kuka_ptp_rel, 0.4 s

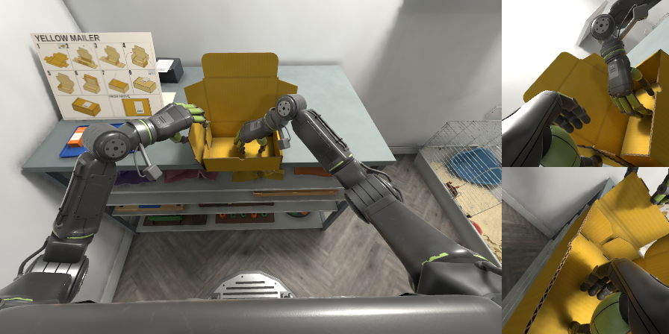R joints 50 12 -42 74 63 -77 -53, 547 -12 19, 15 -1 -99, 6 100 0, 45, tips 15 16 124, 21 76 125, 4 77 125, -12 78 122, -28 80 109. L joints 20 33 -11 120 56 -58 -27, 510 150 146, 55 -22 -81, -47 72 -51, 46, tips 14 -16 124, 21 -77 125, 4 -77 125, -13 -78 122, -27 -80 109. Torso joints 376. Base. Head -1 54. Camera 93 -1 536, 59 -1 -81, -2 -100 0

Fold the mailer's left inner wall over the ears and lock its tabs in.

R: GRIP(49.5)
L: PTP_REL {A1 -6.52, A2 2.93, A3 5.64, A4 -1.69, A5 7.37, A6 6.53, A7 -5.19}
L: GRIP(43.2)
L: SET_thumb({thumb_x 0.8, thumb_y -1.2, thumb_z 0.2})
